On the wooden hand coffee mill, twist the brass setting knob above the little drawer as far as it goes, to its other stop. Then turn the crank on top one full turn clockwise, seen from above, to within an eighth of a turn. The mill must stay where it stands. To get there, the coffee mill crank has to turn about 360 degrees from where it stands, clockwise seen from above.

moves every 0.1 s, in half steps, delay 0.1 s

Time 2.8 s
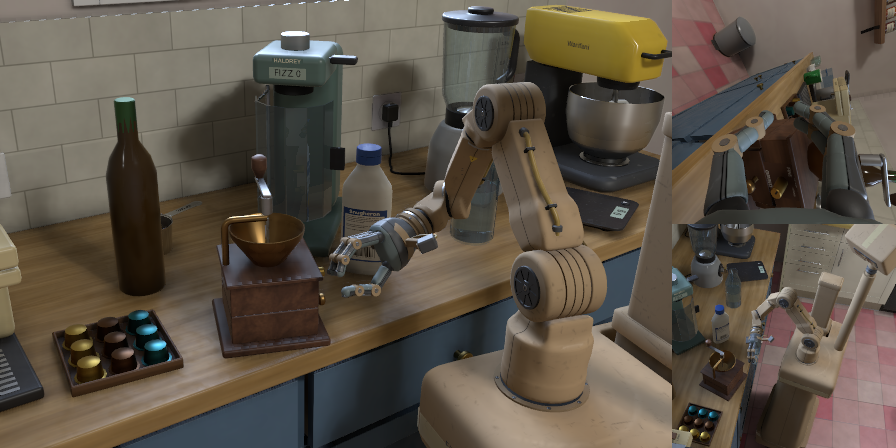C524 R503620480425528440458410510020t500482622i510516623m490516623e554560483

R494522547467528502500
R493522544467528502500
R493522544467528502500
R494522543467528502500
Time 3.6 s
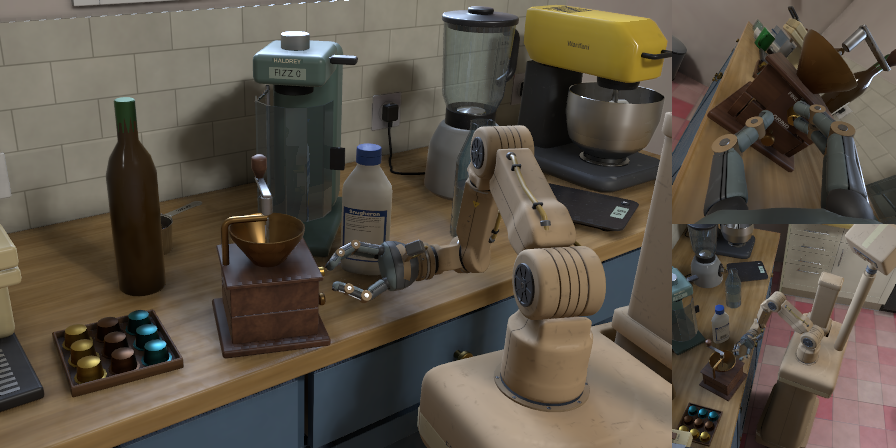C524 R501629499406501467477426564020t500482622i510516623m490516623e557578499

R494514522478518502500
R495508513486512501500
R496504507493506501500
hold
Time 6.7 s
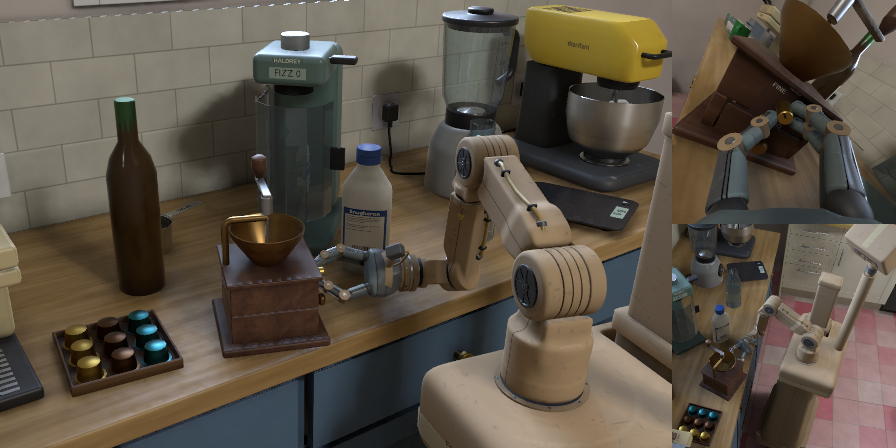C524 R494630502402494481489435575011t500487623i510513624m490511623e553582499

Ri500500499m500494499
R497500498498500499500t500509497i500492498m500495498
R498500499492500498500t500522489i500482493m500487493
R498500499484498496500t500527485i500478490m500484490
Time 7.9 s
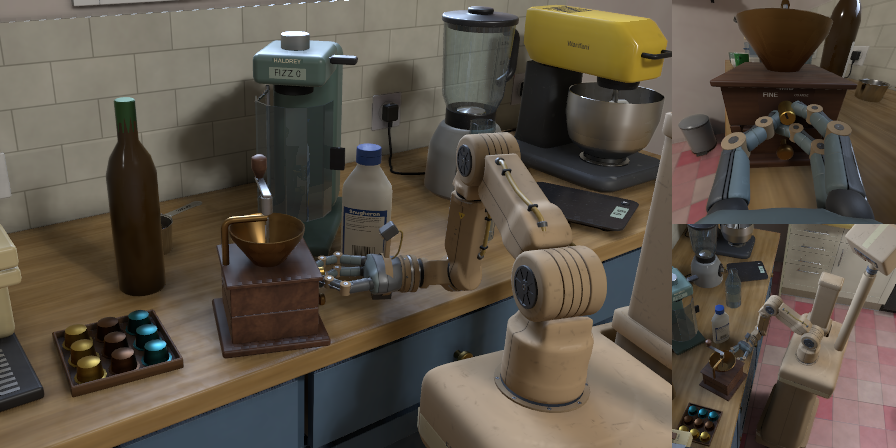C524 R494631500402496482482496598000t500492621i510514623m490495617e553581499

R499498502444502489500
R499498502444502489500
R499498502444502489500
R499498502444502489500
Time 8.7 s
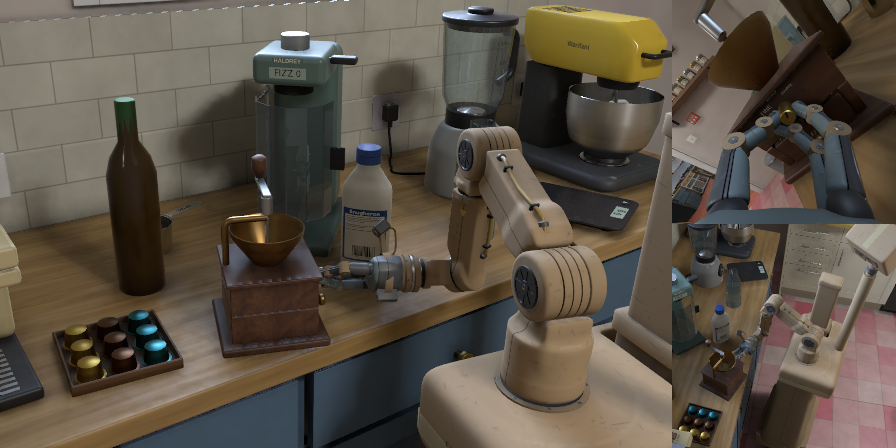C524 R494630500401498487490573568000t500492621i510514623m490494617e553578498

R498500503448506494500
R498500503456506496500t500529480m500489493
R498502503470504497500
R498502503480502498500
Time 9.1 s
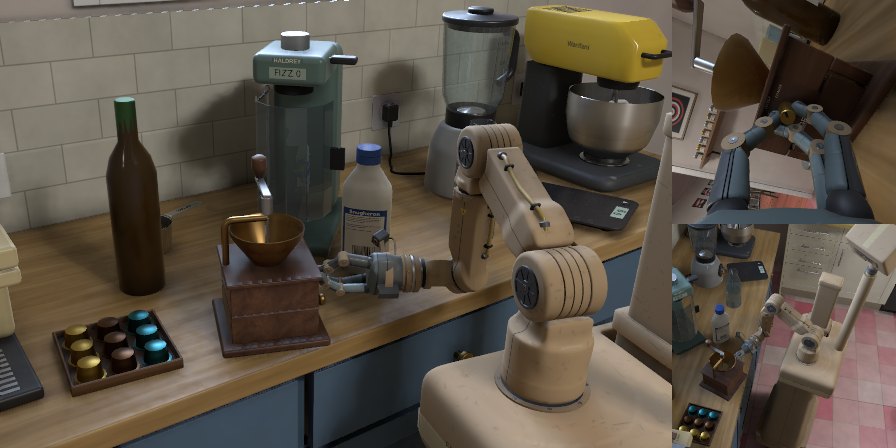C524 R494629499400498491495592540000t500492621i510514623m490494617e552577497

hold
hold
R500502504t500523486i500476488m500492494
Rt500508496i500491497m500497498
R502502505t500499500i500501500m500501500
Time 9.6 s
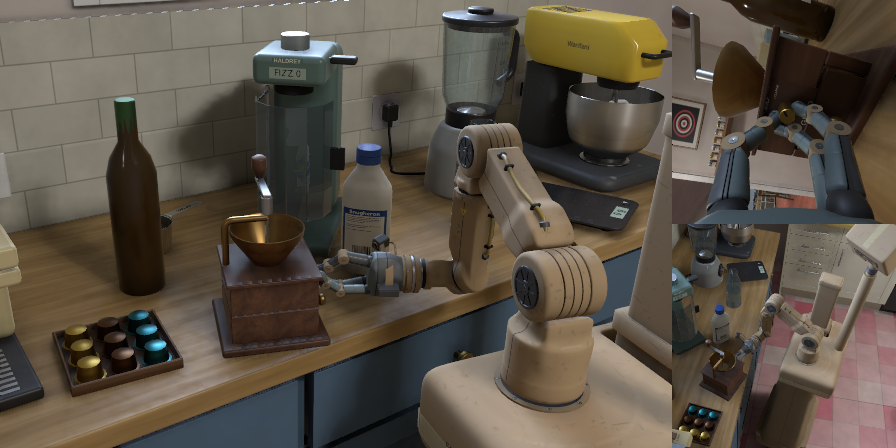C524 R494629499400498492496596529000t500492621i510514624m490494617e552577497

R503502506498500499500t500499500i500501500m500501500
R510500506498500496500t500499500i500502500m500502500
R521496507497498494500t500499499i500502500m500503500
R536482506493496487500t500495500i500505500m500509502
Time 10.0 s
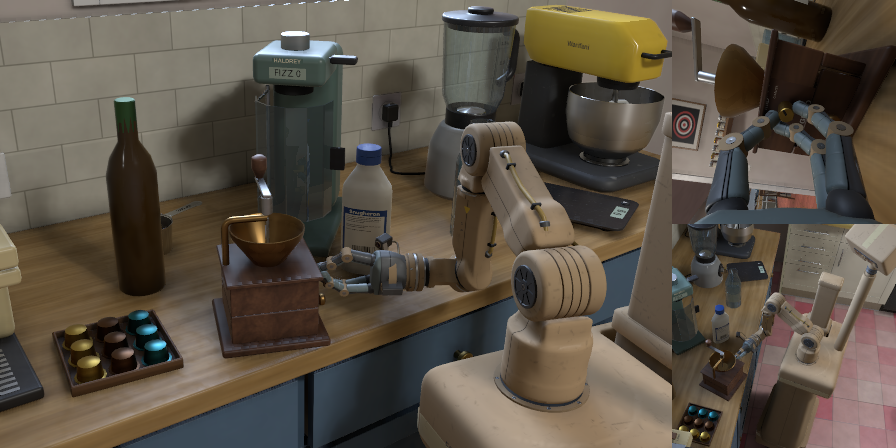C524 R495629500400499492497596527002t500489622i510516624m490495618e554577497

R544464504489494482500t500489500i500510499m500521504
R534438501488494477500t500483501i500514499m500527505
R517418498485496473500t500481501i500517500m500529504
R498410495487500474500t500480500i500519500m500527502
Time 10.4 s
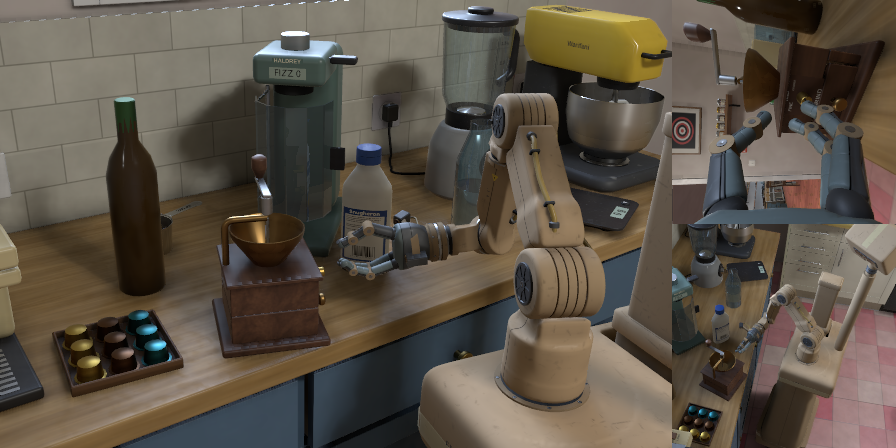C524 R504619501402514488511597519029t500477622i510526623m490515622e562564490

R481408494488504477500t500480500i500519500m500524501
R466412495488506480500t500480500i500520500m500523500
R456416496490506481500t500481500i500519499m500521500
R449420497491508483500t500481500i500515500m500518500
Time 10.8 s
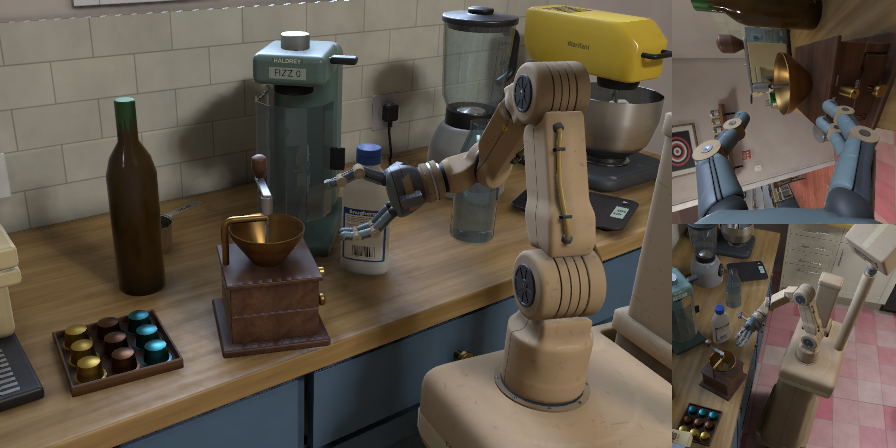C524 R500600500405530489529595510078t500454623i510548624m490544624e563549468

R442426497491512483500t500485499i500511499m500516499
R436432499493512484500
R434436499493514487500
R428440501493516489500t500499500i500501500m500501500
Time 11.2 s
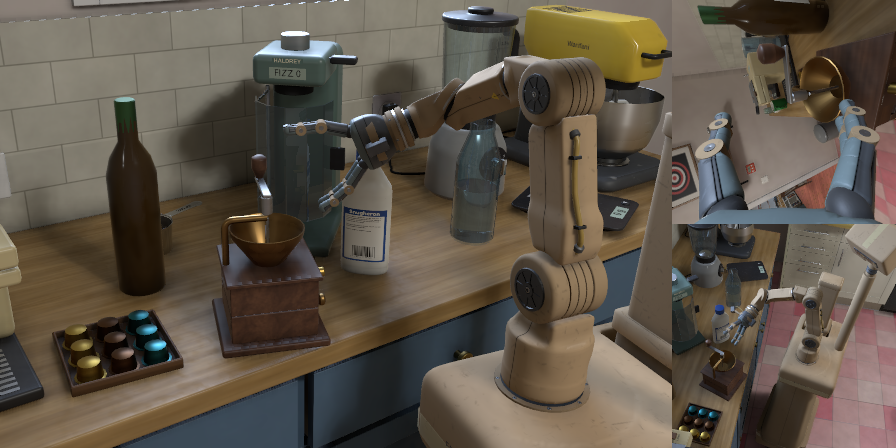C524 R488584500410542495542591503106t500437622i510562623m490562623e562546457

R424446501493516489500
R420454503494516490500
R417460504496518491500
R415470505495520493500
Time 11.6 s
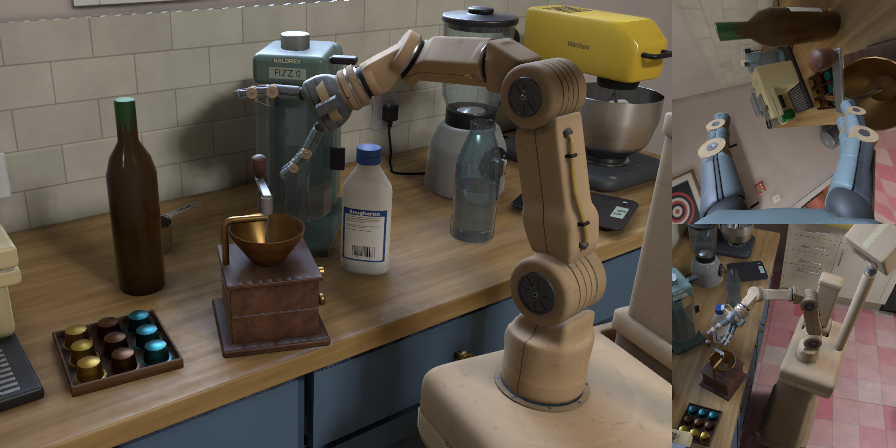C524 R472573500413550503550587494106t500436622i510563623m490563623e558547458

R415478505497520494500
R421488506498518495500
R434498504498516496500
R452504503497514498500
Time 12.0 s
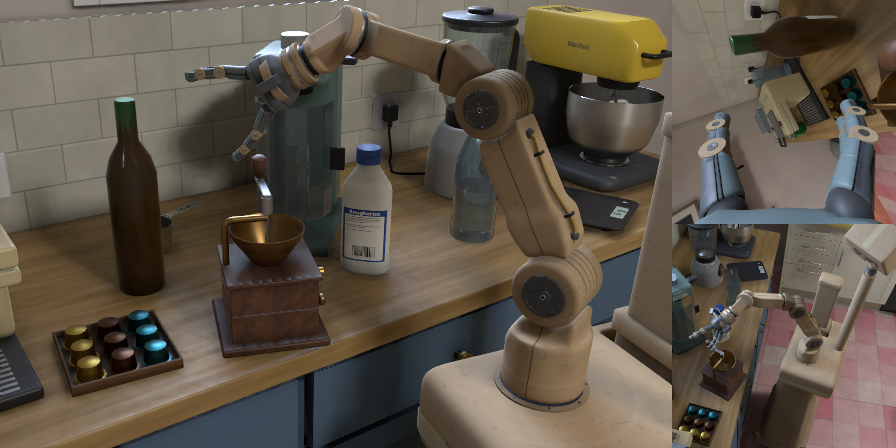C524 R455568502417554514552584485106t500436622i510563623m490563623e545552464

R469506501498510499500
R486506501
R495502502
hold
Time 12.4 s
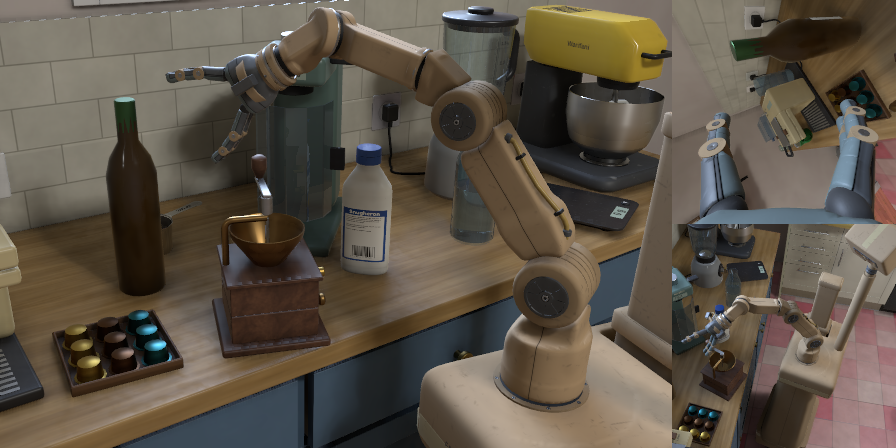C524 R450568502419555519552583481106t500436622i510563623m490563623e539556465

hold
hold
hold
R499502502
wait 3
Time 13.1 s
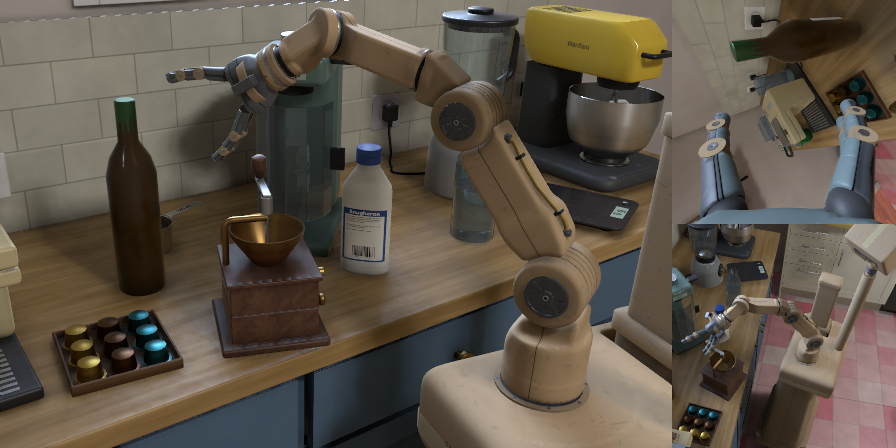C524 R450569502419555518552583481106t500436622i510563623m490563623e538556465

R500508504
R501514510
R508522518
R515528527
R527526534
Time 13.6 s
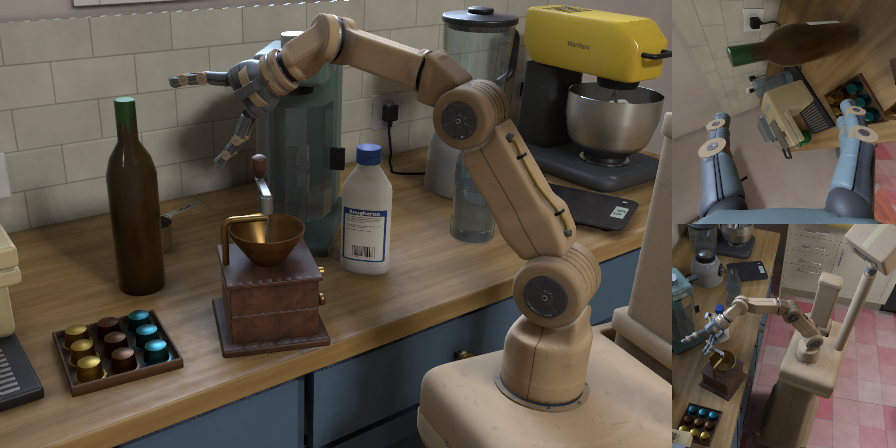C524 R451571504419555518552583481106t500436622i510563623m490563623e540556466

R538518538
R548510536
R554504530
R558502519
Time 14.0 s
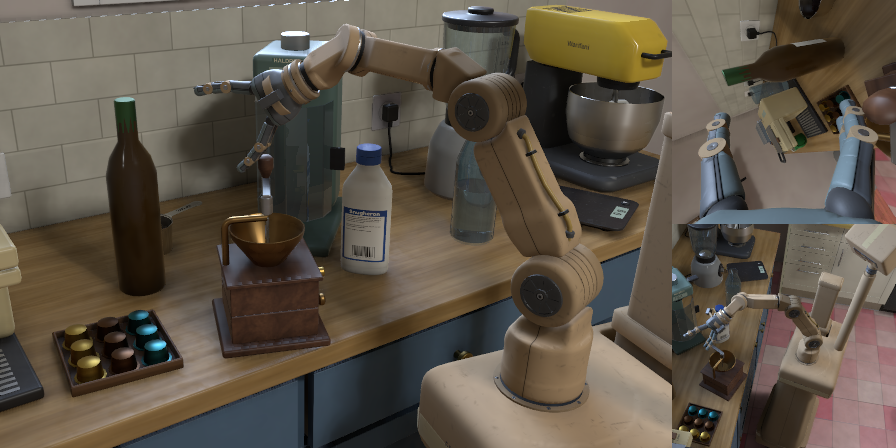C524 R459575512418555518552583481106t500436622i510562623m490563623e545553467

R560500508
R560500495
R560502483i500501500
R553502470
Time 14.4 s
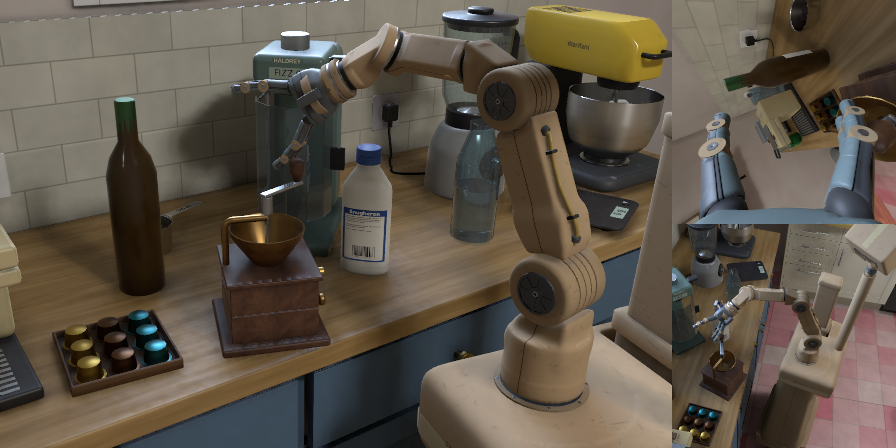C524 R473575514418555519551584481106t500436622i510562623m490561624e553549463

R544500458m500502499
R530500448
R516502440
R501502436
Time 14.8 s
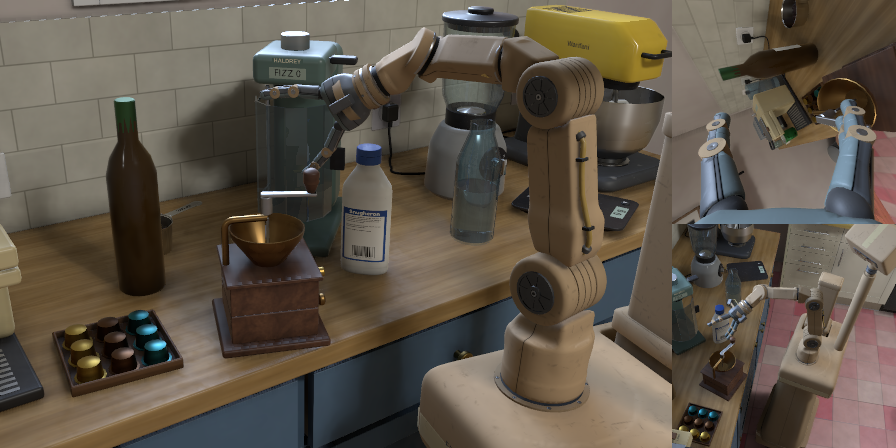C524 R483575506418554519551584481106t500436622i510563623m490562623e562546453

R487502438m500502500
R473500441
R464500445
R455500454
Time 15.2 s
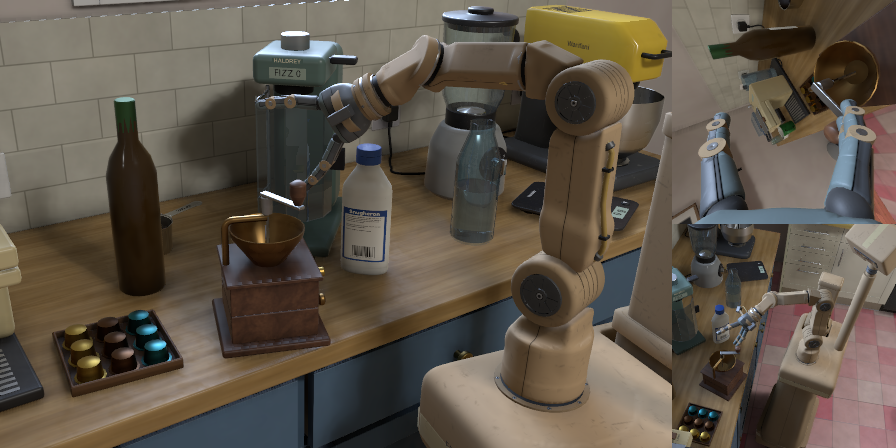C524 R481575492419555519552584481106t500436622i510563623m490563623e567545447

R446500461500500500500
R439502470
R435502481m500499500
R435502493
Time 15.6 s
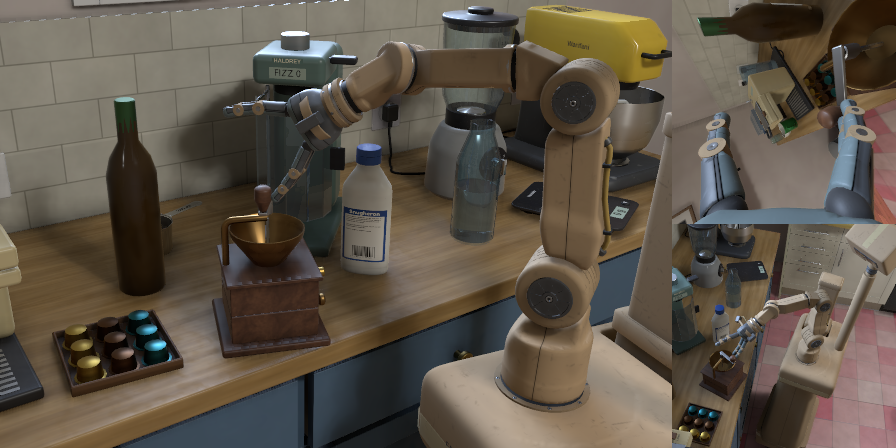C524 R471575484419555519552583481106t500436622i510563623m490564623e564545449

R435500505m500498500
R437500517
R440500528
R450500543i500498500
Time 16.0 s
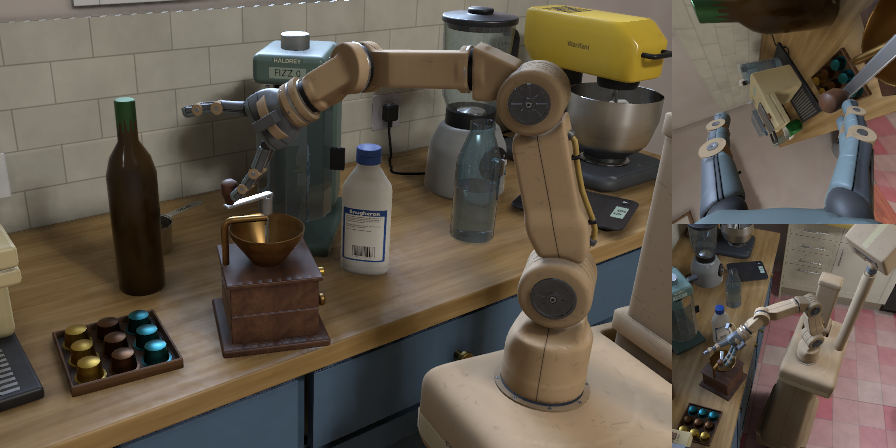C524 R457576485419555519552583481106t500436622i510564623m490562623e552548454

R462500555
R479500562
R494500563i500498501
R508500559i500498501
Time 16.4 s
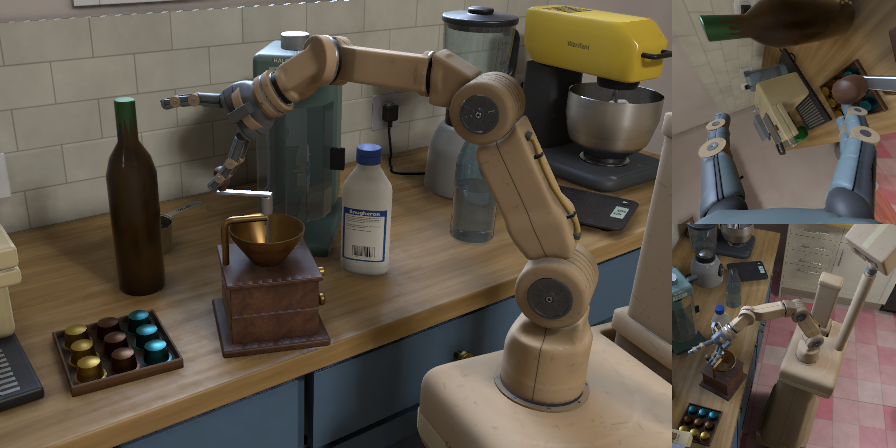C524 R450576494419555519552583481106t500436622i510563623m490562623e542553461

R514500552
R519500540
R517500530
R512502520
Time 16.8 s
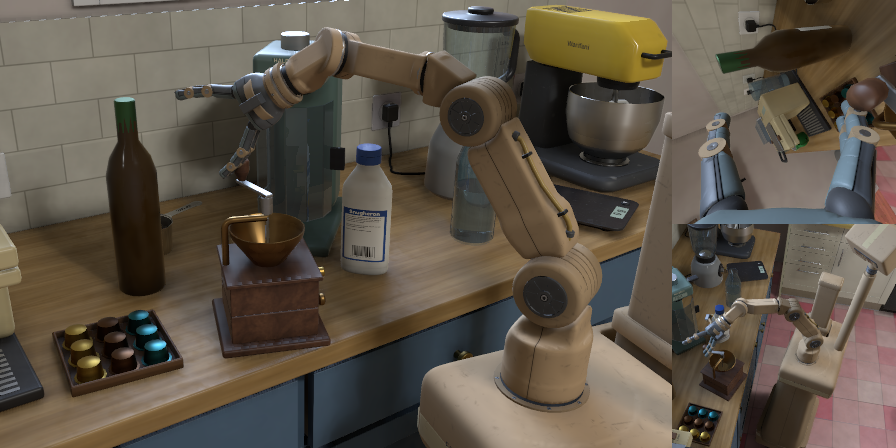C524 R453575506419555519552583481106t500436622i510563623m490562623e541555466

R505500512
R501492503i500499501
R500480496
R503464486i500501500
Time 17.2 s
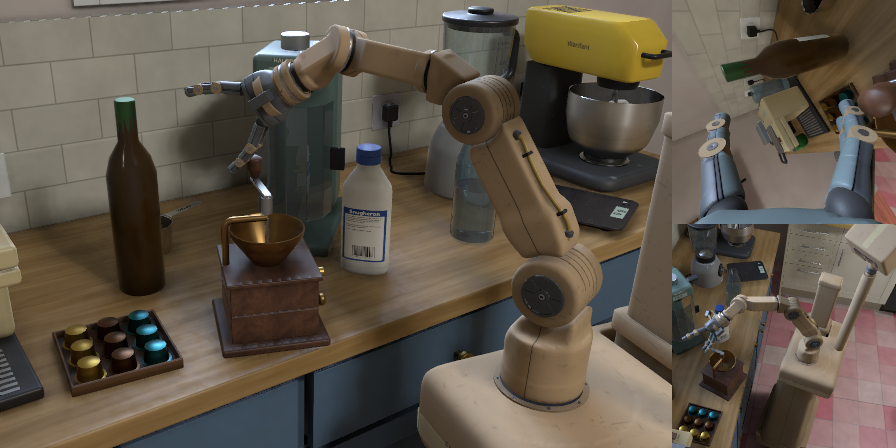C524 R455575509419555519552583481106t500436622i510561624m490562623e542555467

R512454479
R524454474
R534462473
R541468473
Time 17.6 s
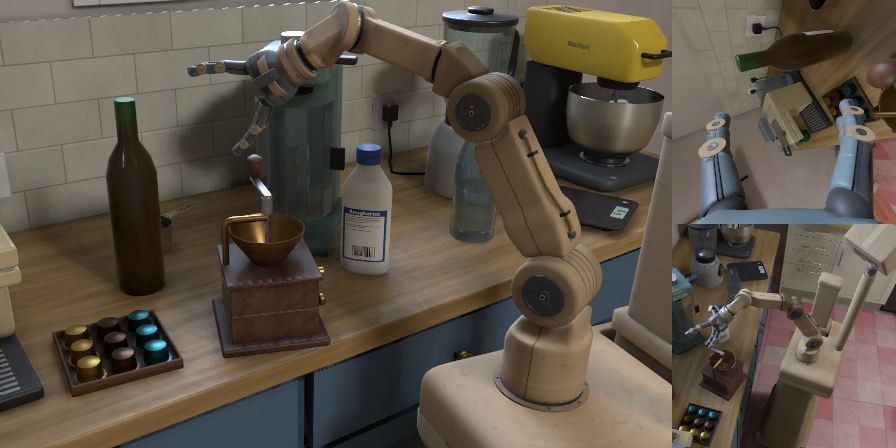C524 R458566505419555519552583481106t500436622i510562624m490562623e544553464

R542474475
R531482481
R519490488
hold
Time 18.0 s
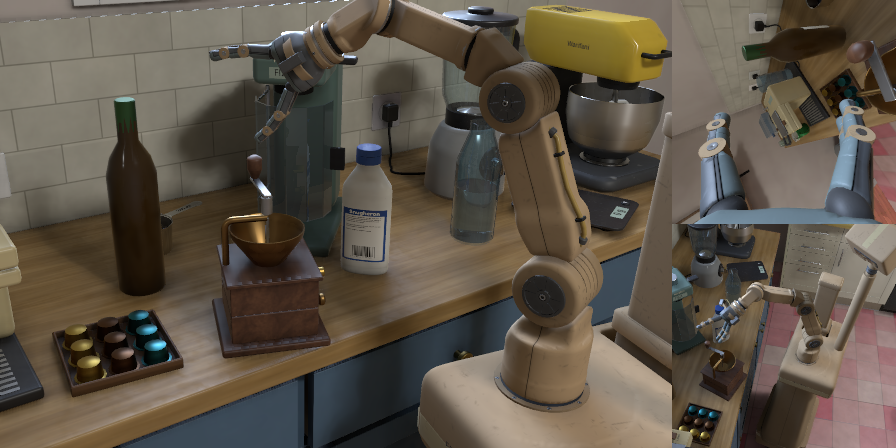C524 R467560500418555519551584481106t500436622i510562624m490562623e552549459

hold
R497500501
hold
hold
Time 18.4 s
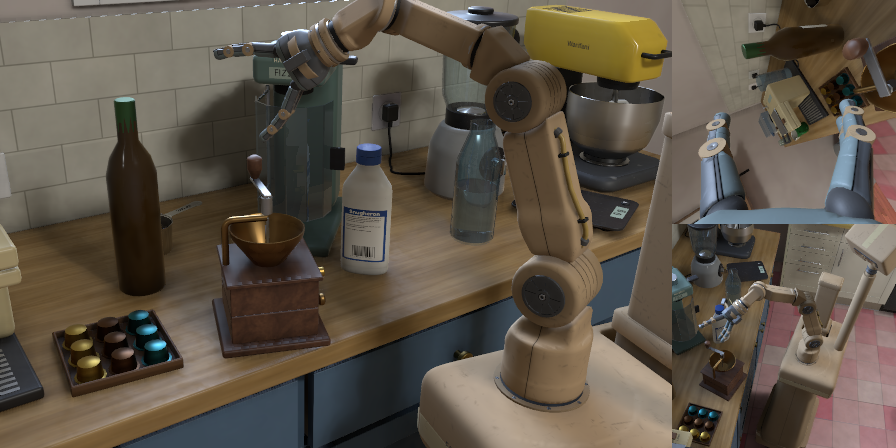C524 R468559499419555519552583481106t500436622i510562624m490562623e553548458

hold
hold
hold
hold
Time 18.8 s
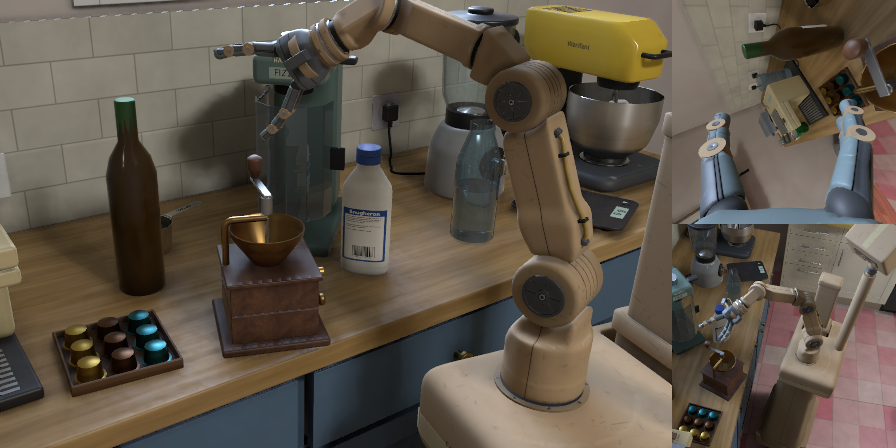C524 R468559499419555519552583481106t500436622i510562624m490562623e553548458

hold
hold
hold
hold
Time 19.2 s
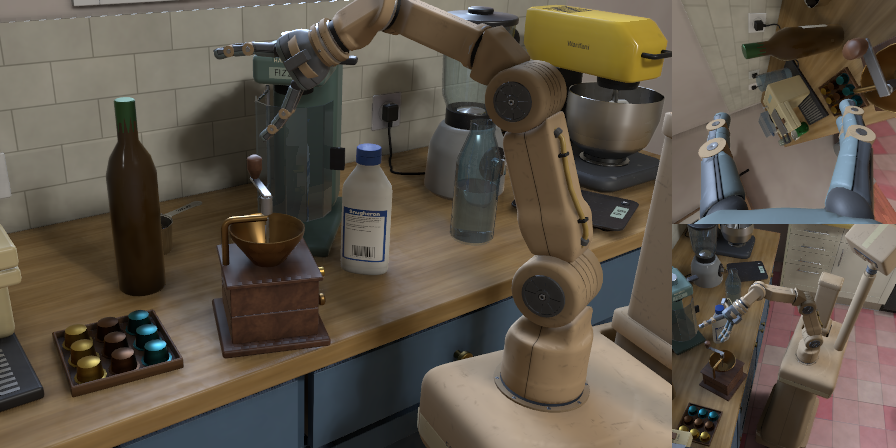C524 R468559499419555519552583481106t500436622i510562624m490562623e553548458

done
